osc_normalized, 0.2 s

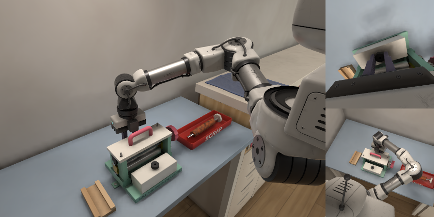R 692 69 78, 0 1 -100, -13 -99 -1, 25. Base. Camera 182 360 555, 65 -57 -50, -66 -75 0

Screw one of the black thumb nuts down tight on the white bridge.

[0.000, 0.000, 0.118, 0.000, 0.001, 0.019, 1.00, 0.000, 0.000, 0.000]
